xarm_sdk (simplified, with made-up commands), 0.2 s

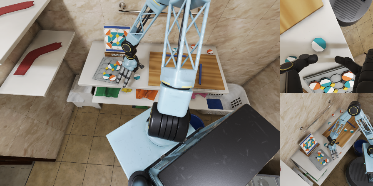R 541 -113 45, -2 4 -100, -35 93 5, 48, tips 0 -37 159, 30 124 157, 0 35 161, -30 125 157. Camera -5 167 853, 40 -26 -88, -55 -84 0
arm.set_servo_cartesian([540.6, -113.1, 44.8, 177.4, -0.4, -159.3])
arm.set_gripper_position(269)
arm.move_thumb(0.0, -36.8, 159.1)
arm.move_index(30.3, 124.5, 157.3)
arm.move_middle(0.0, 34.8, 161.1)
arm.move_ring(-30.3, 124.6, 157.1)

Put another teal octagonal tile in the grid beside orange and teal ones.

arm.set_servo_cartesian([526.7, -140.4, 34.8, 177.5, -0.6, -155.1])
arm.set_gripper_position(272)
arm.move_thumb(0.0, -37.1, 159.3)
arm.move_index(30.3, 124.4, 157.3)
arm.move_middle(0.0, 34.9, 161.0)
arm.move_ring(-30.3, 124.0, 157.6)
